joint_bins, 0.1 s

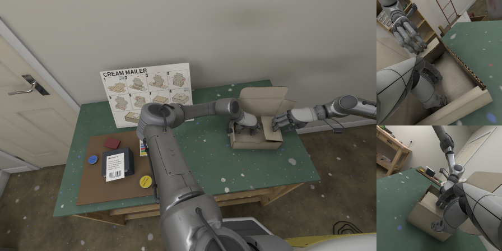R joints 46 63 -61 107 126 -36 -66, 551 -145 84, 4 42 -91, 7 91 42, 44, tips 14 20 134, 25 81 135, 7 79 135, -11 82 131. L joints 71 37 -98 76 -55 30 110, 586 -4 19, 9 -2 -100, 7 100 -1, 44, tips 14 -21 134, 25 -81 135, 6 -82 135, -11 -83 131. Torso joints 797. Base. Camera 133 251 823, 54 3 -84, -4 -100 -6

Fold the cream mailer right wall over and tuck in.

127 126 129 127 129 128 127 111 128 128 128 128 128 128 128 128 128 128 128 128 128 128 128 128 128 128 128 110 128 128 128 128 128 128 128 128 128 128 128 128 128 128 128 128
